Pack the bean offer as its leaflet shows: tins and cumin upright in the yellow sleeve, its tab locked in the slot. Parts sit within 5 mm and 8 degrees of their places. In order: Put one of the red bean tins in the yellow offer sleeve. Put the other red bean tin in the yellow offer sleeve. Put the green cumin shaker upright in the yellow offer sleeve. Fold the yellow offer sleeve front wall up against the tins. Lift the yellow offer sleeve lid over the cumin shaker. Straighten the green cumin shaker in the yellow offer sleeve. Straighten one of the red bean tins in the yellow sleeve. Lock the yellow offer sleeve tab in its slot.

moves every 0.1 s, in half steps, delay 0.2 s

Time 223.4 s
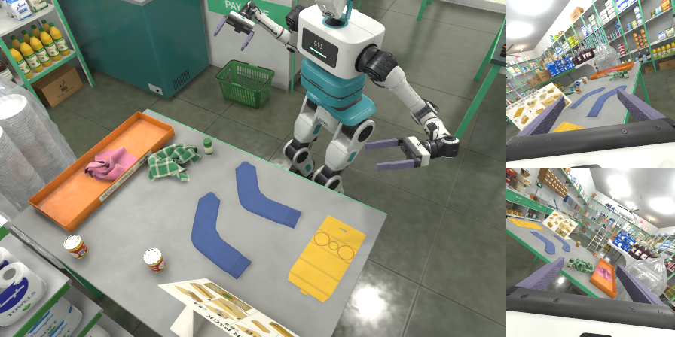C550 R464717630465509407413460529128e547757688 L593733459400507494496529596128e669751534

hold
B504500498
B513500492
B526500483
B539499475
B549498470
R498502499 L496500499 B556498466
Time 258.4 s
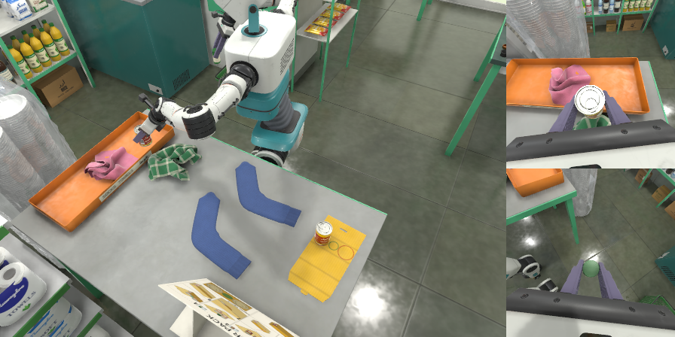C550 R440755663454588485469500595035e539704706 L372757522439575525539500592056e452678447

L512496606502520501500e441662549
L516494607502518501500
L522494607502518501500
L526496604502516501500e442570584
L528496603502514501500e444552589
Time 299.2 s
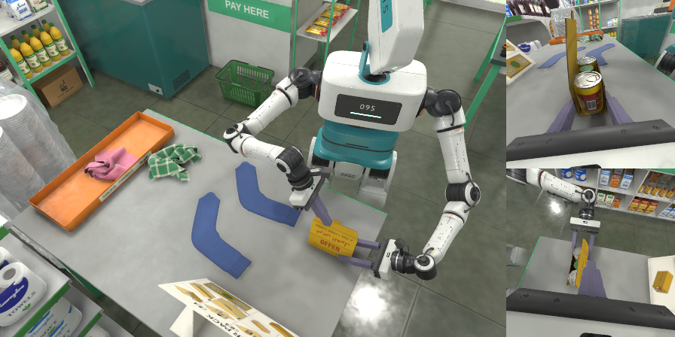C550 R551742398547584473451500413000e479717472 L568787400421540546550500587061e667748428

R540520531
R536524550
R534532556
R530542553
R532550555
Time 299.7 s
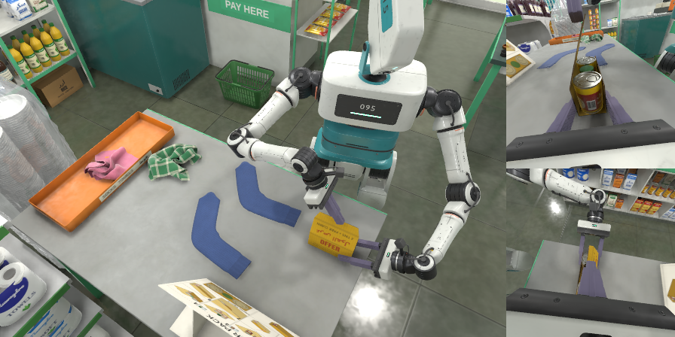C550 R563749405547584473450500413000e482722471 L568787400421540546550500587061e667748428

R533554558
R529554550
R521554537
R513548524
R506538513
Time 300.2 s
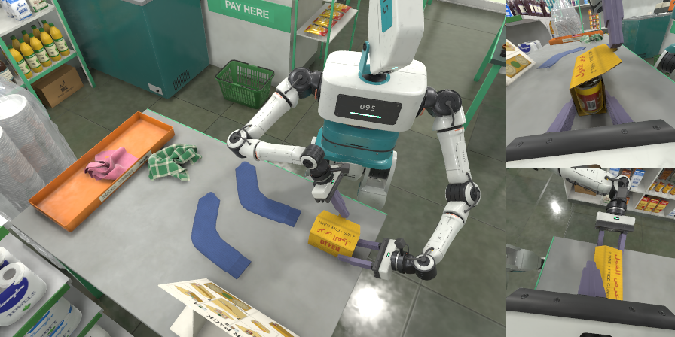C550 R571763419547584473450500413000e481731478 L568787400421540546550500587061e667748428

R502530505
R500524500
R497520497
R496516494
R494512492
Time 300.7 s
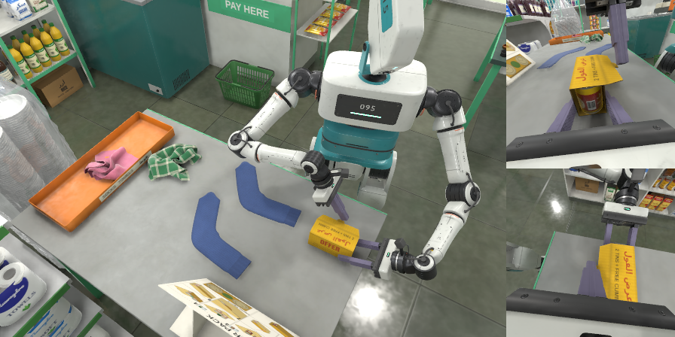C550 R572772421548584473450500413000e481735482 L568787400421540546550500587061e667748428

R493508489
R494502492
R496496492
R498486495
R498472495
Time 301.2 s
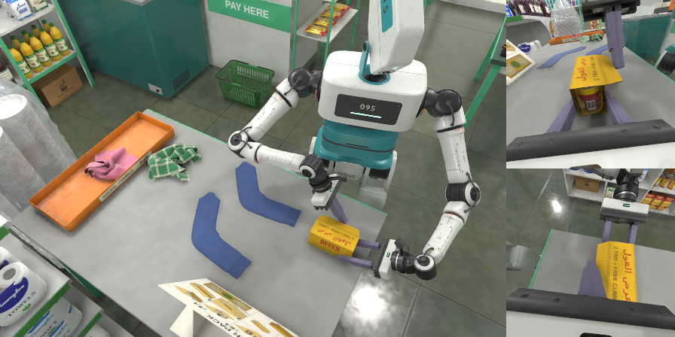C550 R571774420548584473451501413000e481736482 L568787400421540546550500587061e667748428

R496460492
R494452487
R491450482
R489452477
R486456474
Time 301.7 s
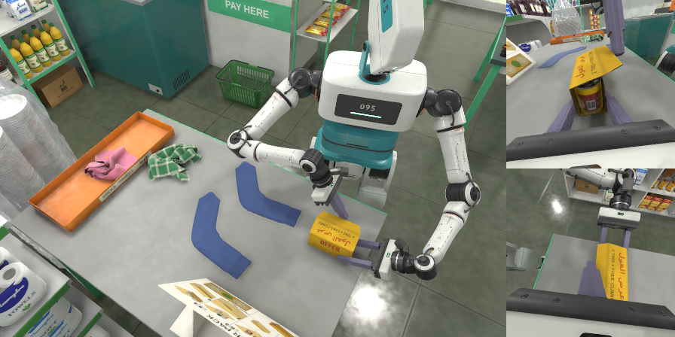C550 R571765419548584474451501413000e481732479 L568787400421540545549500587061e667748428

R486462474
R495472490
R507478504
R515474501
R518474485
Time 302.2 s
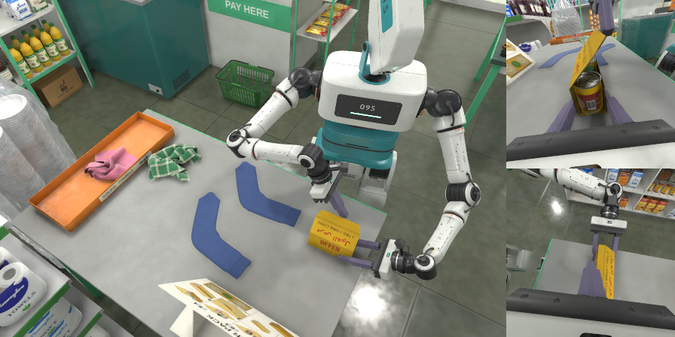C550 R568755414548584474451501413000e481727475 L568787400420540545549500587061e667748428

R515486469
R512502466
R512524489
R515542518
R514554526
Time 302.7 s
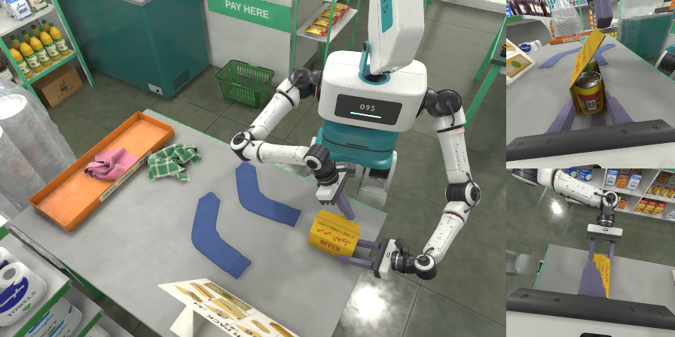C550 R572752409547584473451500413000e485725469 L568787400421540545550500587061e667748428

R511558523
R509554516
R506550508
R501542503
R498534499
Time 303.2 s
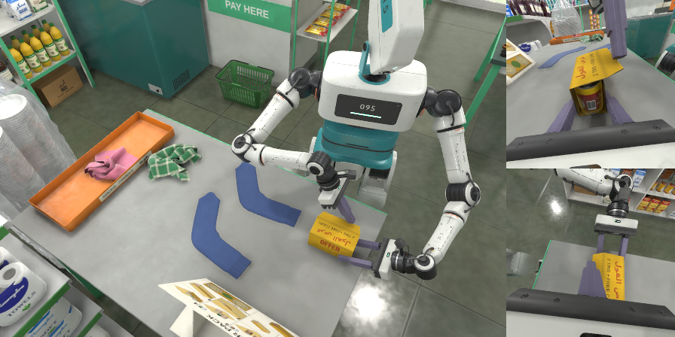C550 R576765415547584473450500413000e485732474 L568787400421540545550500587061e667748428

R497526497497500503500
R494522494494500504500
R491520489494500506500
R490520486494502506500
R490516486494502506500
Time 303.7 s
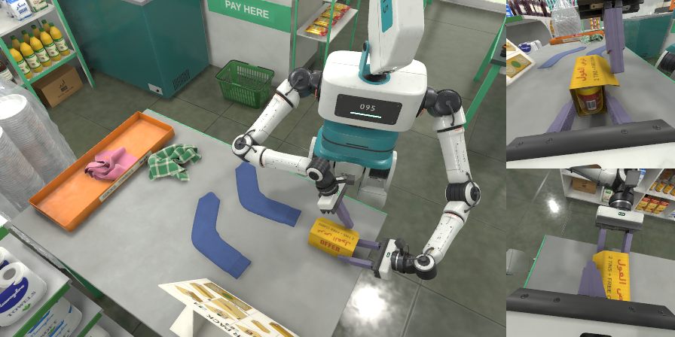C550 R576774414546583470451496413000e485736477 L568787400421540545550500587061e667748428

R491510489494500504500
R492508491497500503500
hold
hold
hold
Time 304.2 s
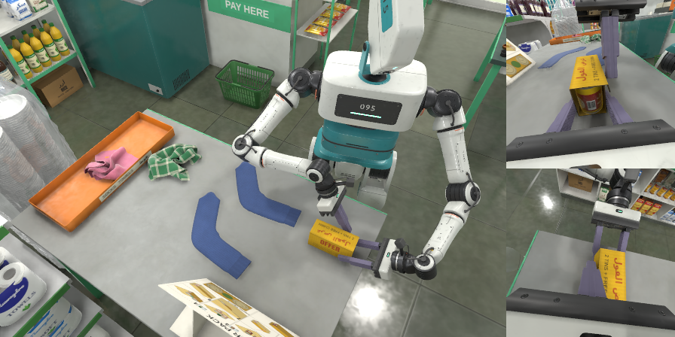C550 R574776411544583465451490414000e485737477 L568787400421540545550500587061e667748428

R497496497
R497492497
R494490492
R493494489
R493498489
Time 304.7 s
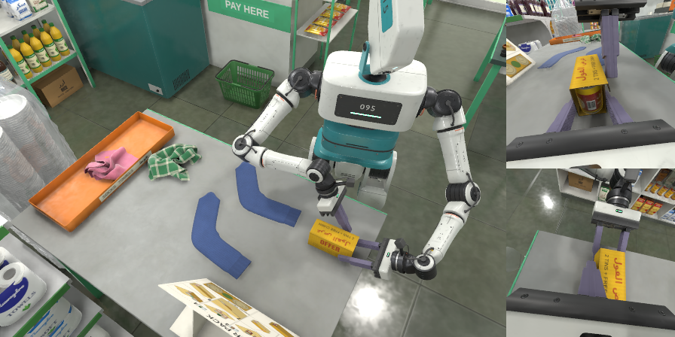C550 R574775411544583466451490413000e485736477 L568787400421540545550500587061e667748428

R492500491
R492502491
R492504491
R492504491
hold
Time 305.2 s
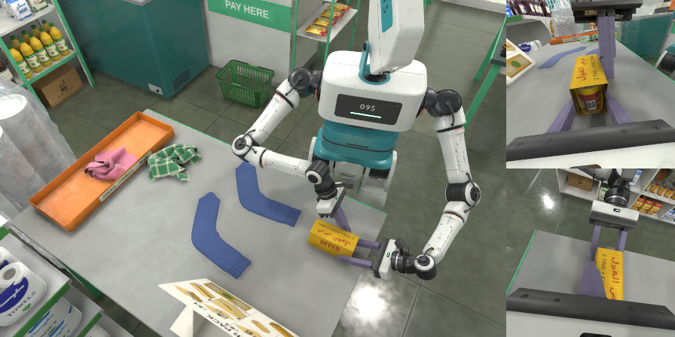C550 R573776410544583466451491413000e485736477 L568787400421540545550500587061e667748428

hold
R494500492 L500500500500500500500
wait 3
R499496510 L500500500500500500529
R500488525
R491468531503500497500
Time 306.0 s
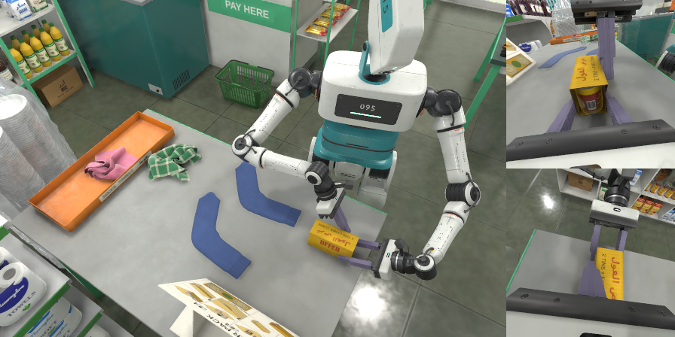C550 R573776409544583466451491413000e485736477 L568787400420540545549500587061e667748428

R474450527508500494510
R457438526510500495506 L500500500
R445436525512500496531 L503498499
R432444525508500494500 L515486493497502497500
R421456526505500498540 L531472483496502494500
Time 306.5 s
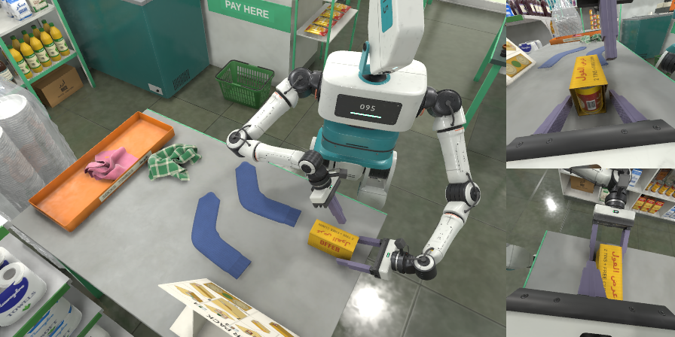C550 R567766417545584469450495414006e479731481 L568787400420540545549500587090e667748428

R417464526503498499540 L545456475495502490500
R420470523500498500540 L550444471492500487500
R437478518500500500540 L548434472489500482500
R455484514502500501523 L540428476487500476500
R477492507 L535426478486500474500
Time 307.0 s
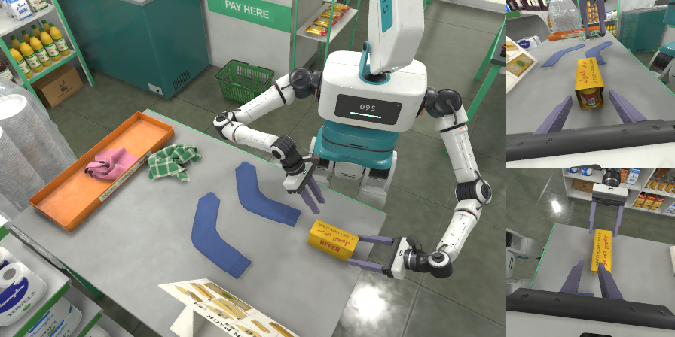C550 R546754423548584473450500413047e467722496 L577778395424548544550500587090e674742425

L534430482487502476500
L529444484489502482500
L518462489494500487500
L508480494496500494500
hold
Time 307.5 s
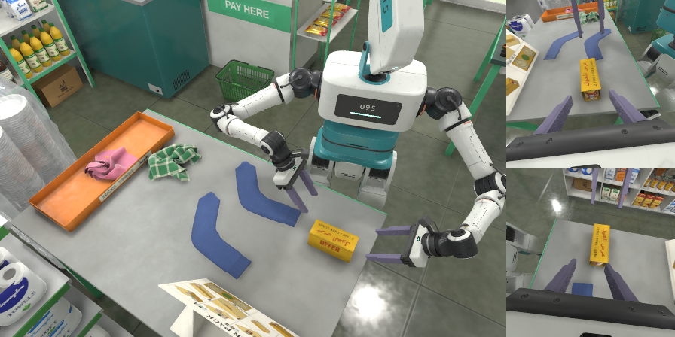C550 R540752425547584473450500413070e465720500 L587759389437568537550500586090e679727418

hold
hold
hold
hold
hold
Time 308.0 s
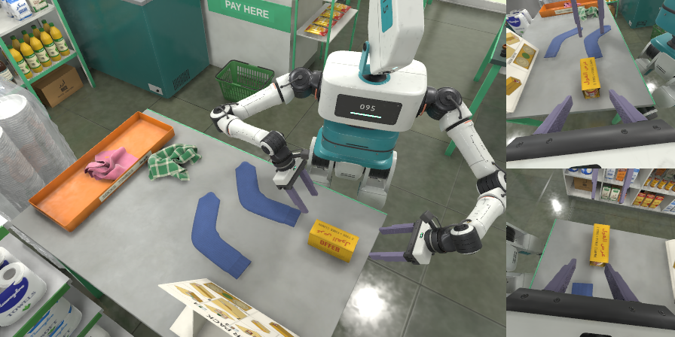C550 R540752425547584473450500413070e465720500 L588756388439571535550500586090e680725418

hold
hold
hold
hold
hold
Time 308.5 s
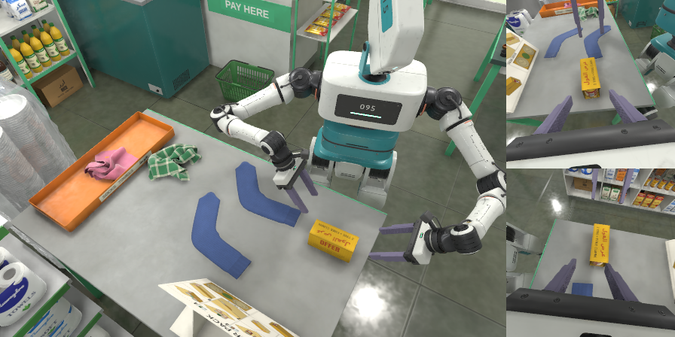C550 R540752425547584473450500413070e465720500 L588757388439571535550500586090e680725418

done
